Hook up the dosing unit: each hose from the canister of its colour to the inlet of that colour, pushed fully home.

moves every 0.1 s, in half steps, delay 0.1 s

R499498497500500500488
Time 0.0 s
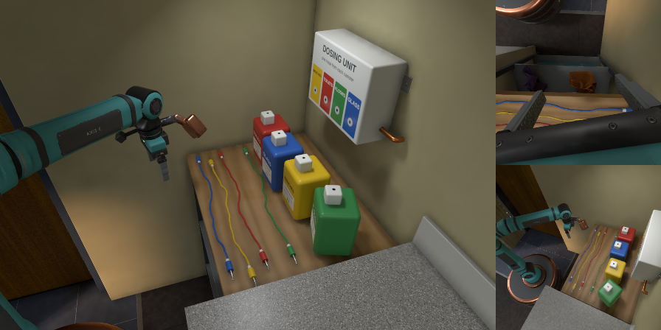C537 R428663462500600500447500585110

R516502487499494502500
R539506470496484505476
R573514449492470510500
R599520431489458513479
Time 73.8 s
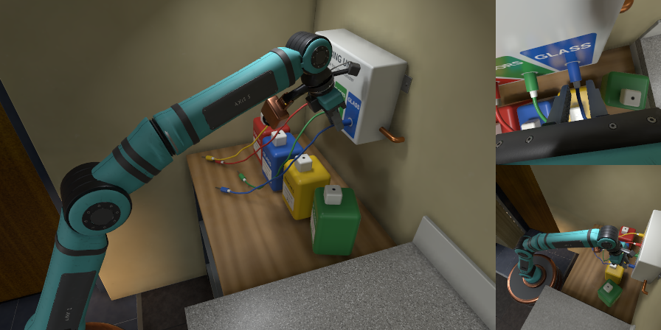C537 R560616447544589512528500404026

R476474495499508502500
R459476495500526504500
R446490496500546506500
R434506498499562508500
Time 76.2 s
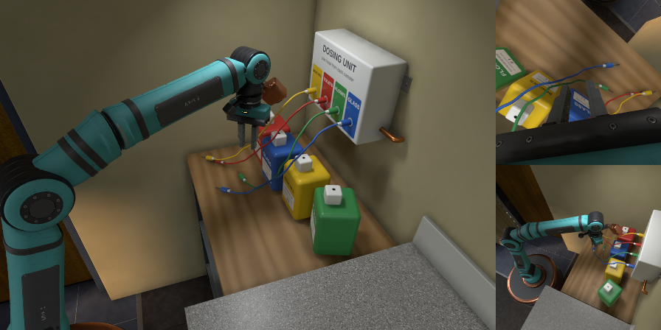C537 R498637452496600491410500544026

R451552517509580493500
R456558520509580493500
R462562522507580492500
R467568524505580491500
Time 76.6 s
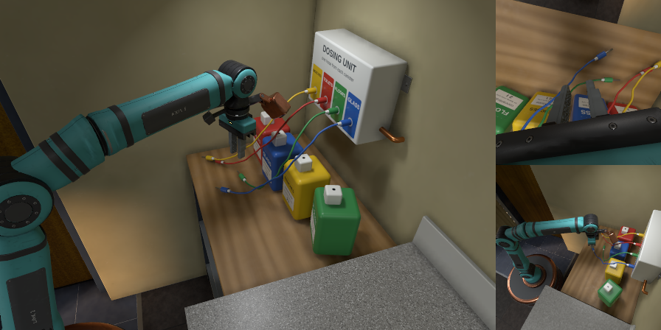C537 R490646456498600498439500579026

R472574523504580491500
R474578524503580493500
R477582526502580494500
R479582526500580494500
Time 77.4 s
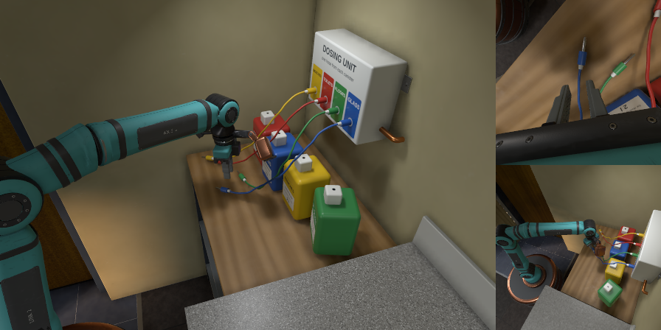C537 R482673465505600499526500597026

R480566520499562497500
R486544514501540498500
R492520505500522500500
hold
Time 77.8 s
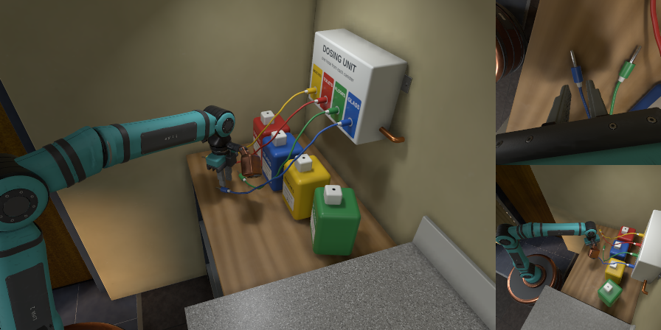C537 R479684468505600497555500583026

hold
hold
hold
R511514489498496495500
R522532483495496492500
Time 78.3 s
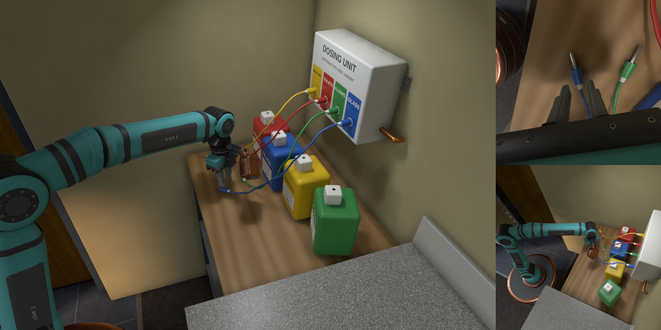C537 R479684468505600496557500582026

R525542480495496492500
R521540484
R512526490
hold
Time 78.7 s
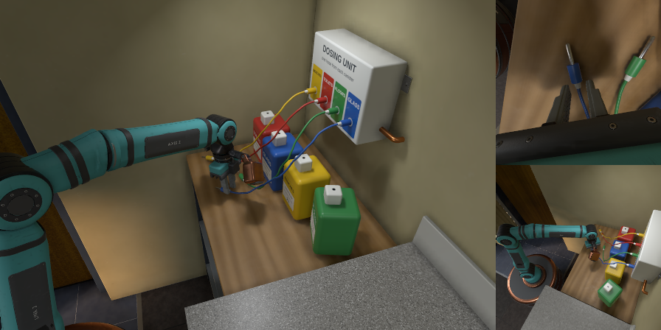C537 R483691466509599494555500583026

R501502496
hold
R499498497500500500475
hold
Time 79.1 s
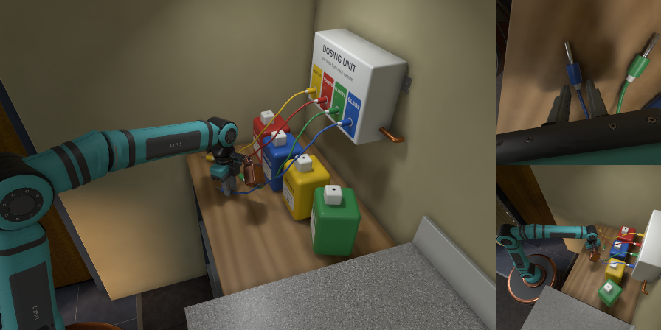C537 R483692465509599494555500583026

hold
hold
R499496497499500497500
R498494499497500492500
R498494499495500492500
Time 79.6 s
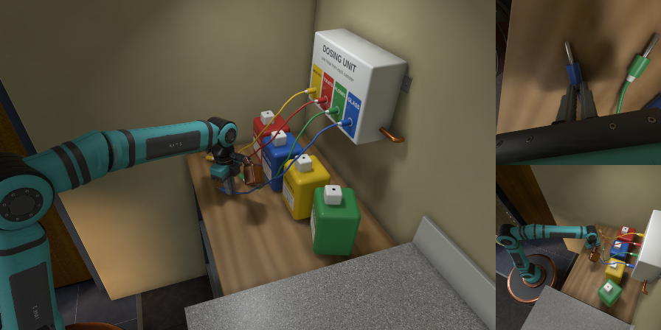C537 R483692465509599494555500583008

hold
hold
hold
R498498499501500498500
hold
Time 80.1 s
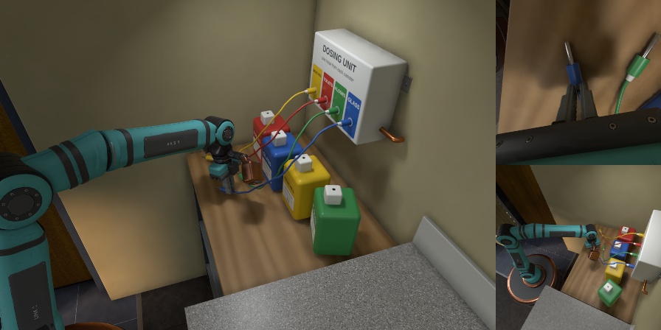C537 R483692465512599491555500583008

hold
R499492497
R496468494497498497500
R494436493494494489500
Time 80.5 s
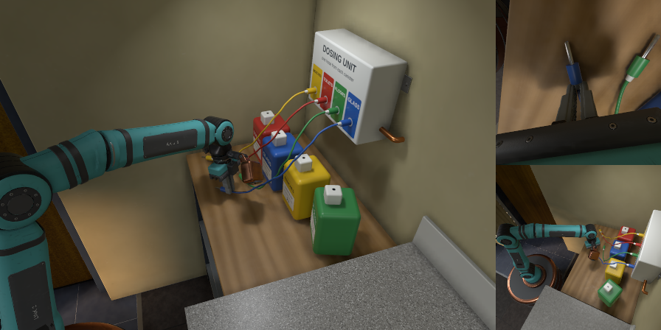C537 R483692466513599492555500583008

R498400493483488472500
R507372494474484456500
R520354499469480446500
R531344503469480441500
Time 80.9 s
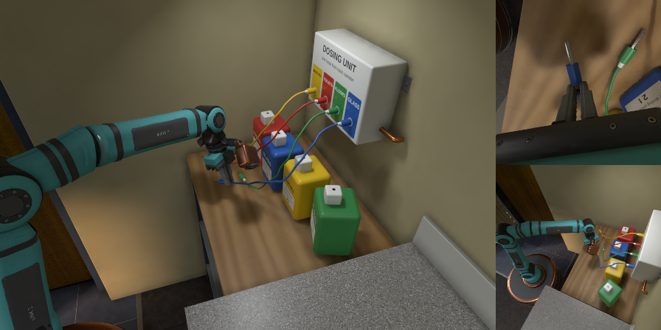C537 R483678465526595485551500586008

R543340510470482439500
R556342517470484437500
R574350526471486435500
R588358534472488434500
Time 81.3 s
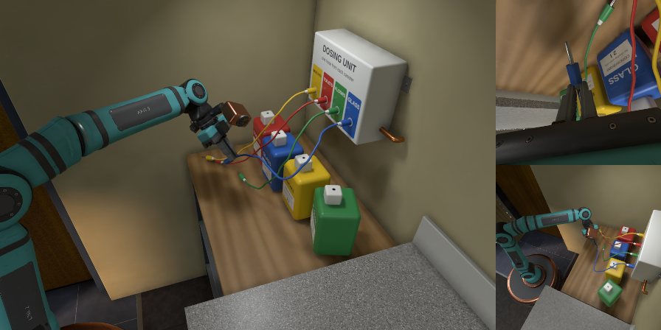C537 R489653466557578474541500591008

R605372544473488432500
R616388551473488430500
R624412556475488431500
R622432555477490436500
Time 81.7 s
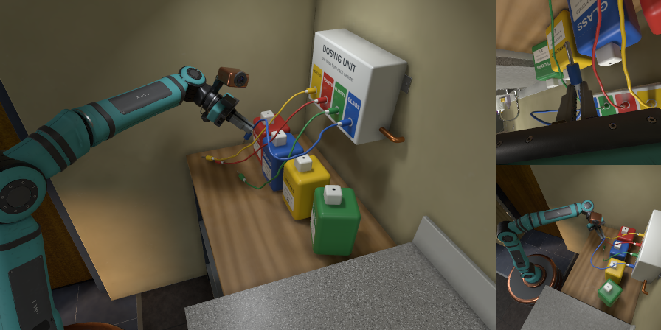C537 R505632473582547469535500594008

R604460546484492447500
R580482537487494461500
R548494520492496476500
R525498507
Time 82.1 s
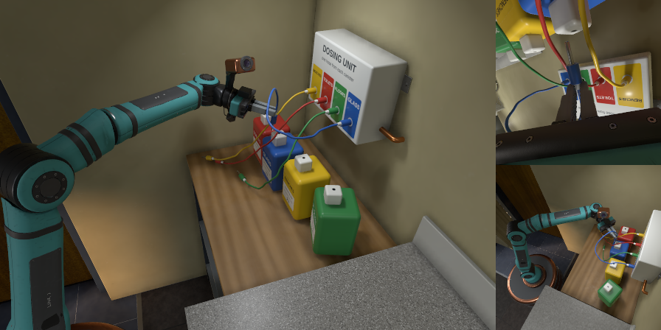C537 R522624482594517470531500595008

hold
hold
hold
hold
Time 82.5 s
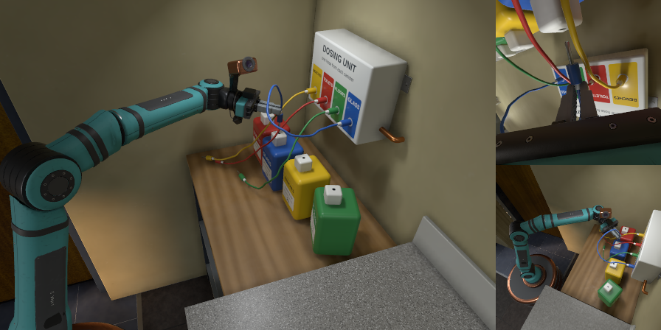C537 R526624483595511470530500595008

hold
hold
R500496496
R500496494
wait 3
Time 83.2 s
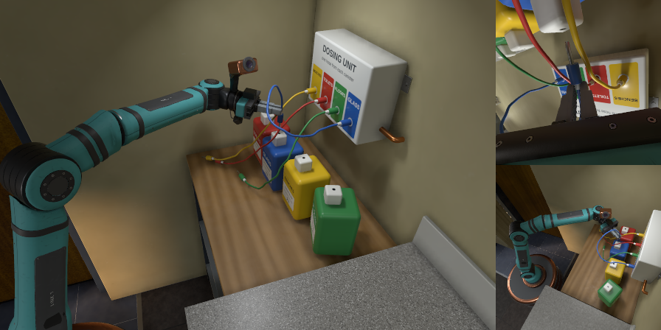C537 R526624483595511470530500595008

hold
R499508497
R499518497
R499526497
R499524497
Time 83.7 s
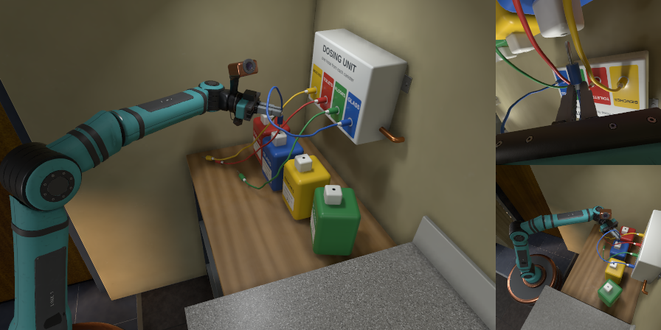C537 R526626483595511470530500595008

R499516497
hold
hold
hold
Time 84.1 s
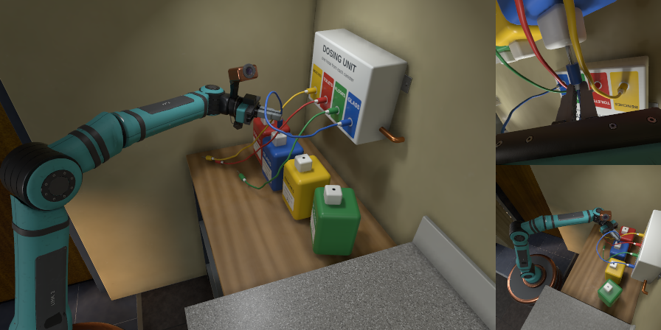C537 R526629483595511470530500595008

hold
R501506496
R501514496
R501522496501500503500
R501524496
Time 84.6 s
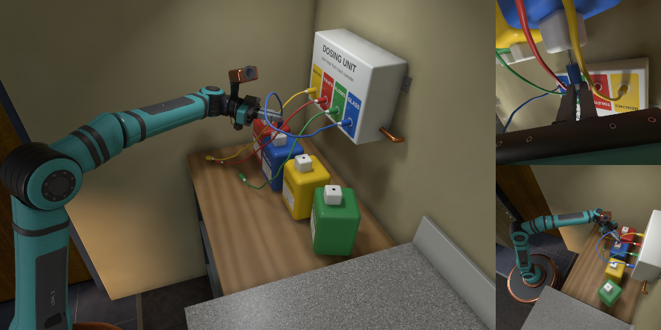C537 R526630483595511470530500595008

R501530496502500505500
R503534497502500507500
R503538497
R505542498
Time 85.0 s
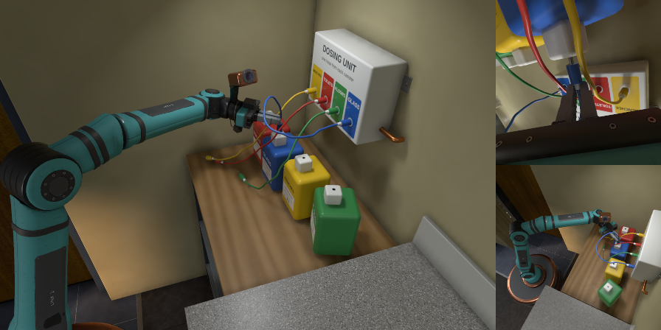C537 R525632483595511471529499596008

R505542498
hold
R503512497499500502500
R503506497500500500500
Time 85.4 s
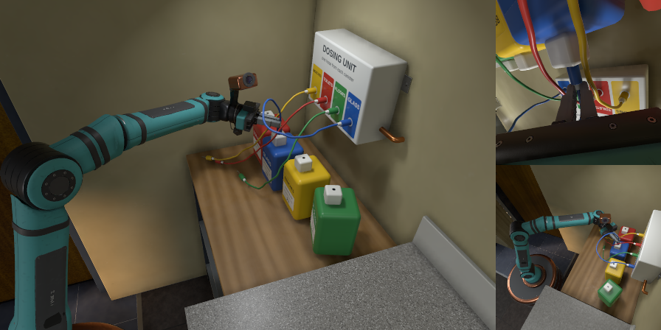C537 R525635483595511471529499596008

R503504497
R503504497499500502500
hold
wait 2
R503500497
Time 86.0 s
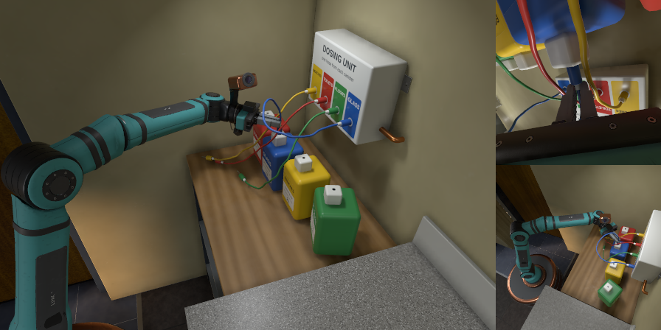C537 R525635483595510471530500596008

R501498496499500502517
hold
hold
hold
hold
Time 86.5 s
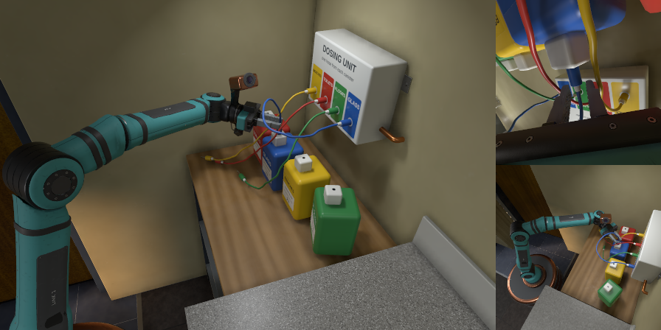C537 R526635483595511470530500595025

hold
hold
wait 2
R467492507
R435490518
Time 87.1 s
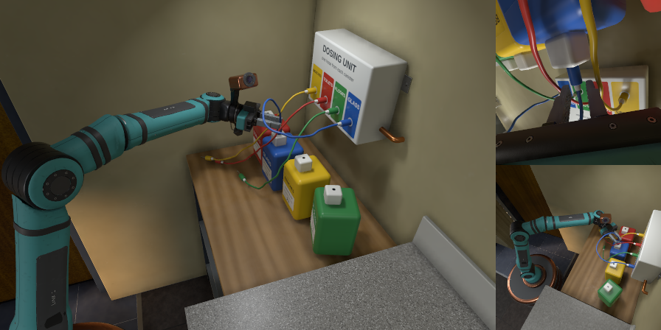C537 R526635483595511471530500596025

R408488527504500501500
R401496529506498507500
R404520532513496522500
R407546535521494540500
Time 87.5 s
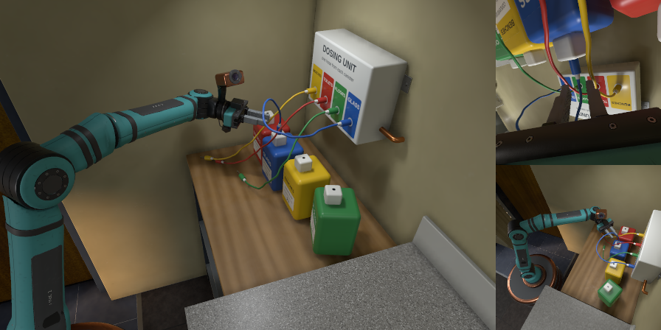C537 R514634487595512471529499596025

R411568537531492554500
R410580539536492563500
R410590540539492566500
R409594542540492569500
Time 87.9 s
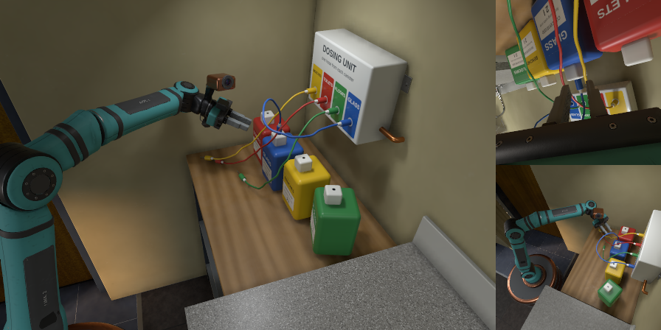C537 R499644492589540478527493596025

R409594542543494568500
R408594544545496568500
R407596546545496568500
R407598546545496567500
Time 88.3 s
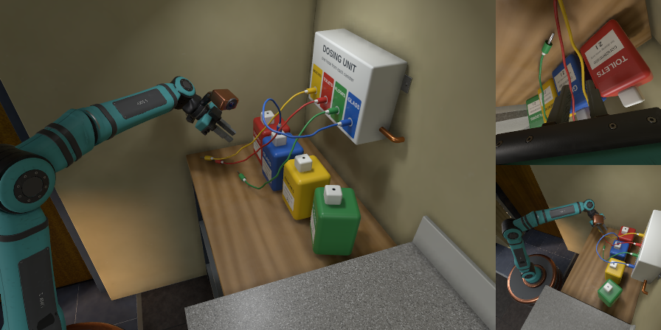C537 R484660500568573494528481594025

R407596546545496567500
R410588545547496563500
R423576539541494556500
R437560530532494544500
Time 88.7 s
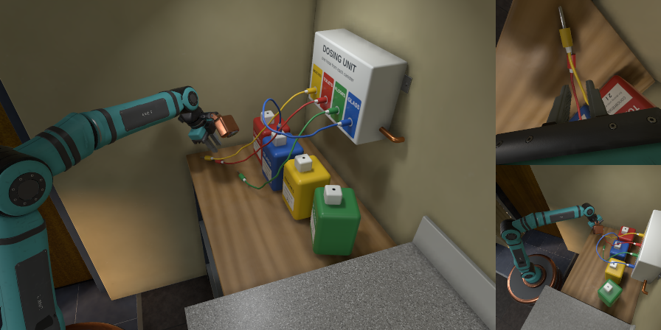C537 R469676508537592516535470589025

R461536519522496528500
R480518507511498515500
hold
hold
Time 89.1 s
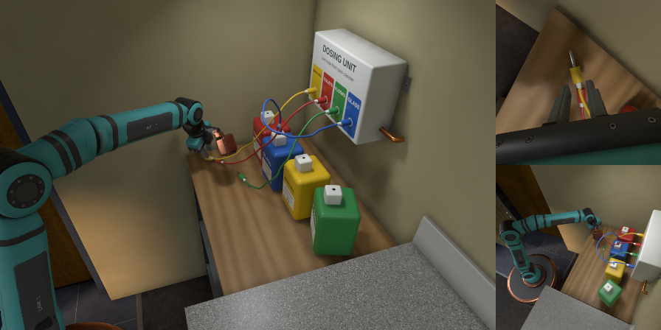C537 R461684512518594531540465585025

hold
hold
R514514497497502492500
R529530496494504487500
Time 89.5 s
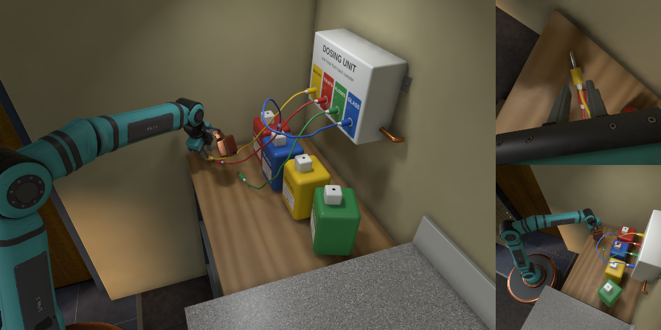C537 R461685512517594531540465585025

R532540499492504486500
R528538500
R517524500
hold
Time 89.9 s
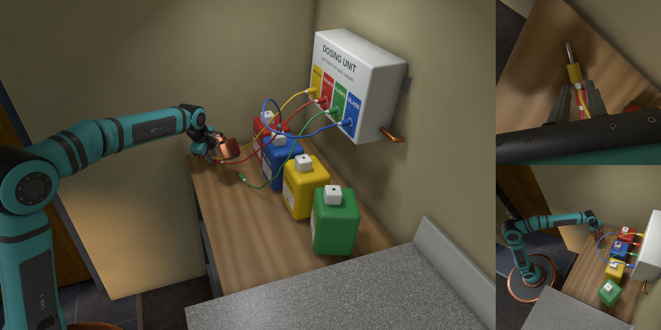C537 R466691512523593527539465585025

R503500499501500498500
R499498497
R499498497501500498475
hold
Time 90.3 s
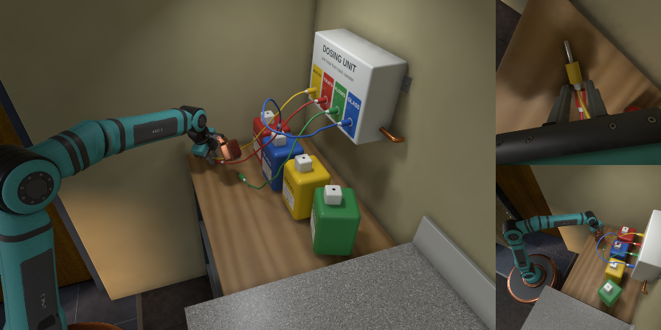C537 R466692512524593527539465585025

R499496497500500500500
hold
R500500500497500497500
R498498499495500492500
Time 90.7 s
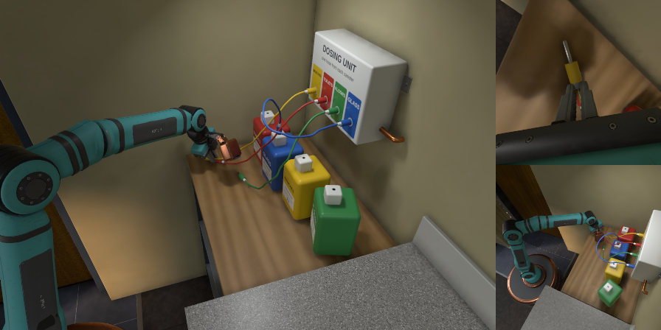C537 R466692512524593527539465585009

R498496499494500489500
R498496499495500492500
hold
hold
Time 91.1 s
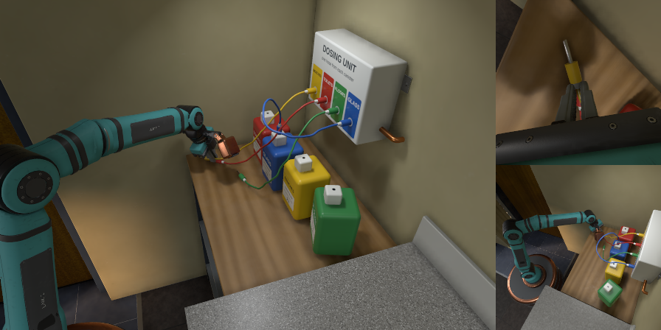C537 R466692512529593524537466586009

hold
hold
R499498497
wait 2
R498498499
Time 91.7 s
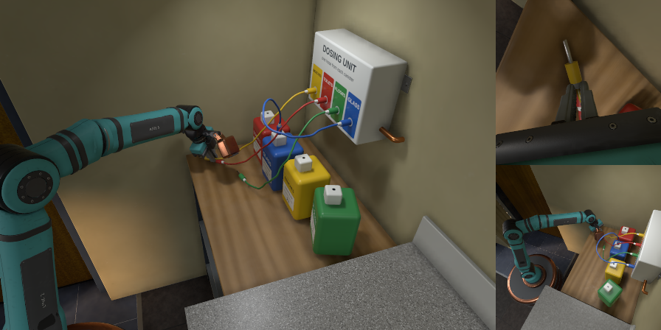C537 R466692513529593524537466586009

hold
hold
hold
R490464492501498498500
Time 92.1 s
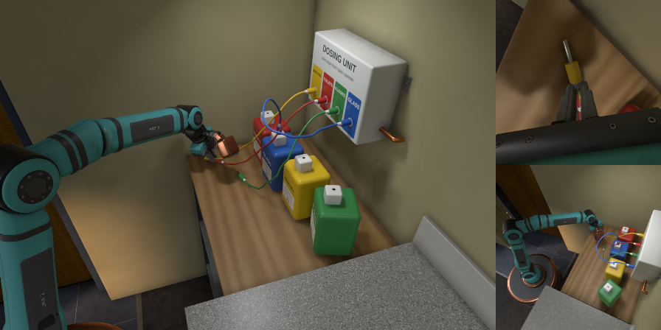C537 R466692513529593524537466586009

R485430484499494497500
R481392465498480495500
R487374446495468492500
R499370425492456486500
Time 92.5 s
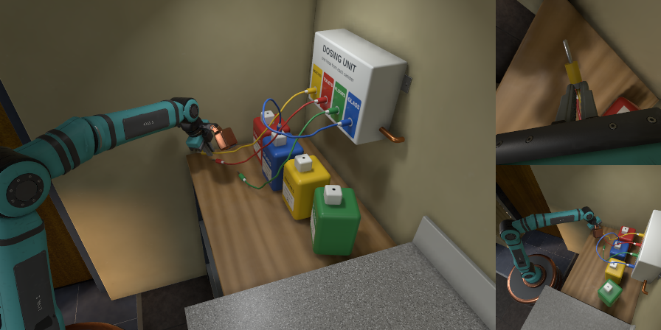C537 R464681510530592525531466589009

R509374409492448482500
R518386396493442478500
R529396385495442474500
R536404379497442473500
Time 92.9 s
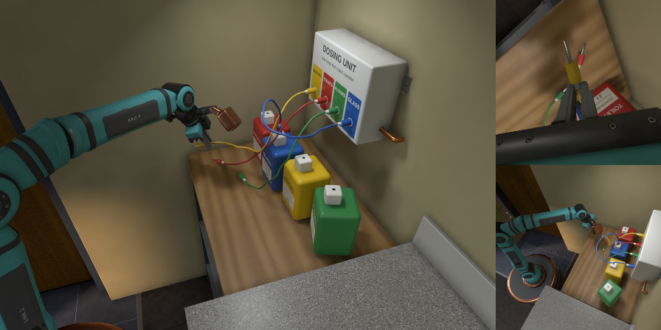C537 R466661495530590530500468595009

R541412375498444471500
R549422373501446468500
R556428371502448467500
R562436372507452466500
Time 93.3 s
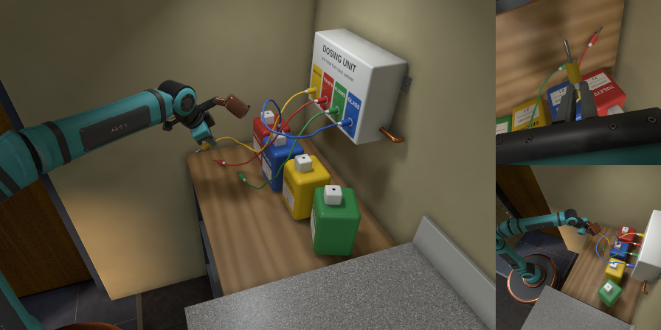C537 R473647475533585540465472589009

R569440374509454465500
R575448383512456464500
R578452391514460463500
R582456403516462463500
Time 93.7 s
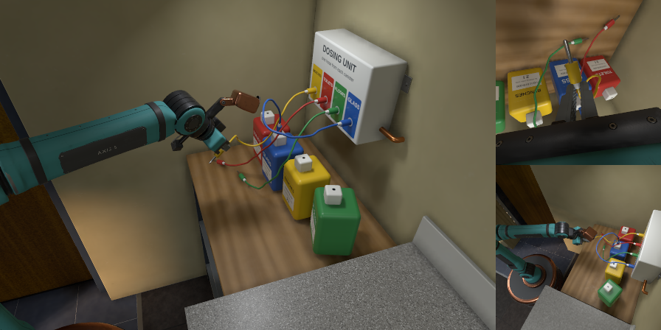C537 R484638456536576554438477575009

R587460413520464465500
R594462427522466464500
R601464438527466463500
R608466453531466465500
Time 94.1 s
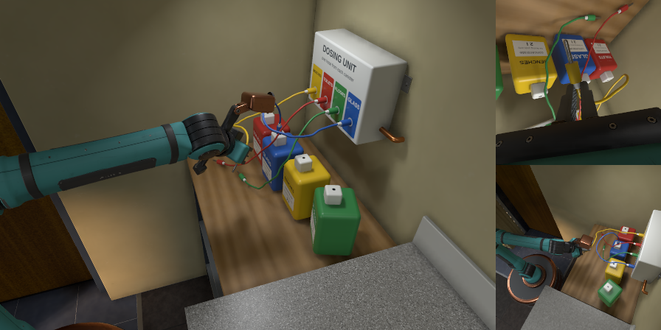C537 R499632442537562569420483558009

R617466470535464464500
R626464495540462464500
R631466520544458463500
R628468545547458467500
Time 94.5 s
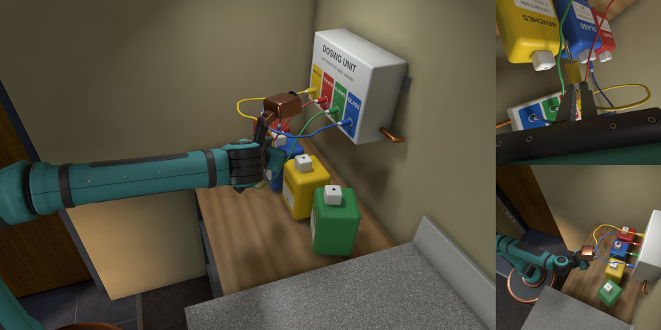C537 R518627438531540586408491537009

R618472562547458473500
R591482565539464481500
R563490558528472487500
R532496540517484494500
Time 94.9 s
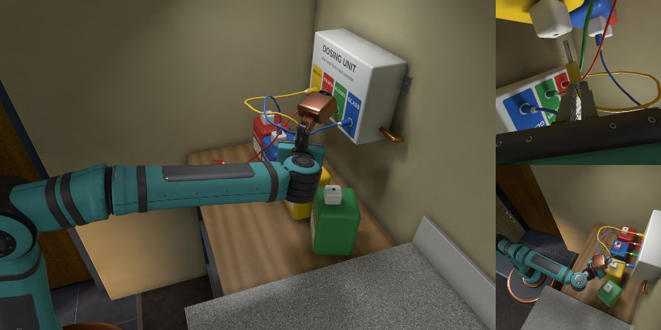C537 R536624446516518597402498517009

hold
hold
hold
R499498504500498500500
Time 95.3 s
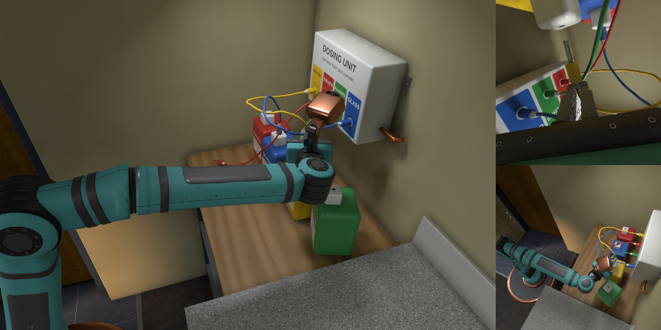C537 R540623450510510599401499510009

hold
hold
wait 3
R497498503
hold
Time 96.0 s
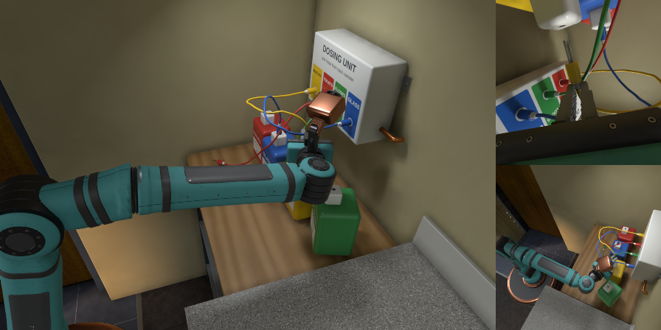C537 R540623451509510599400499509009

hold
hold
R496496500
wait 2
R497508501
R498518499501500498500
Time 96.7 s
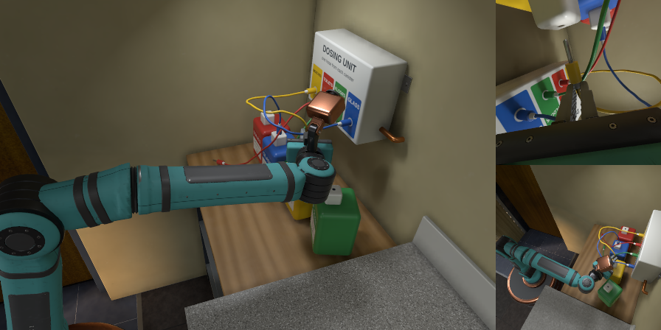C537 R540623451509510599400499509009

R498526499
R498526499
hold
R496508500
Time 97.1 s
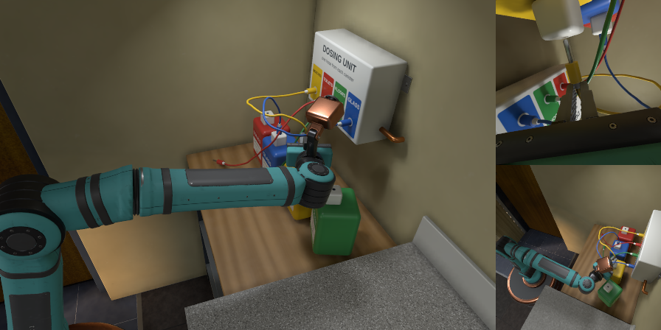C537 R540627451509509599400500509009

hold
hold
hold
R497506501
R500516500
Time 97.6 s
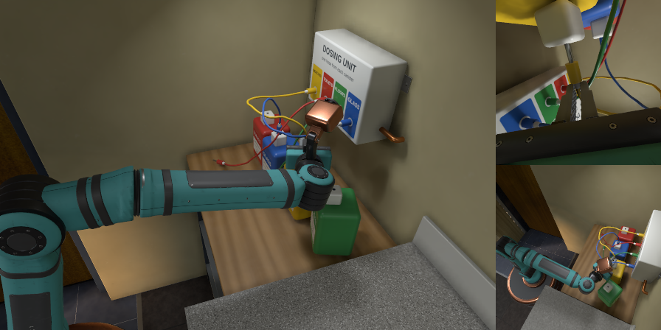C537 R540628451509509599400500509009

R499524502497500501500
R499526502
R499532504495500502500
R499536504493500502500
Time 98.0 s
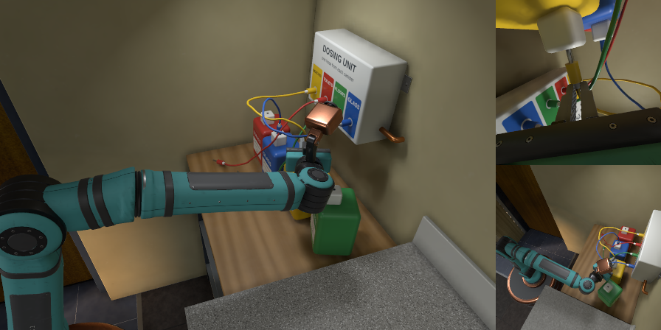C537 R540631451509509599400500509009

R499538504
R499544504
R500544504
hold
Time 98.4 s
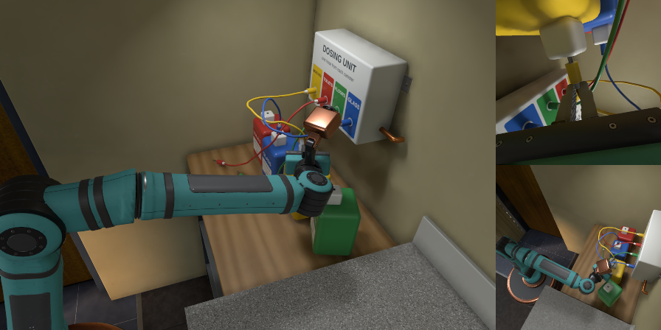C537 R540633450510508599400501510009

R499514504497500501500
R499506504499500502500
R499504504
hold
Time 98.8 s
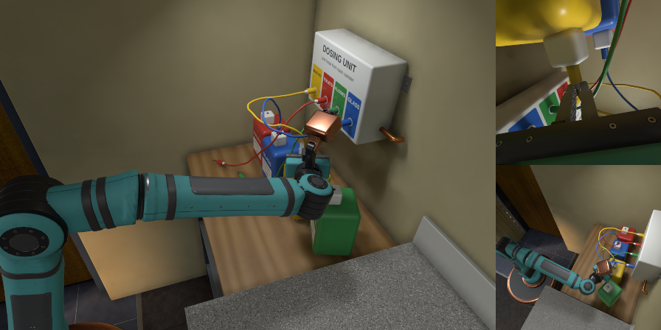C537 R540635450509509599400500509009

R499504504
hold
hold
R499502504
R497498503498500499516
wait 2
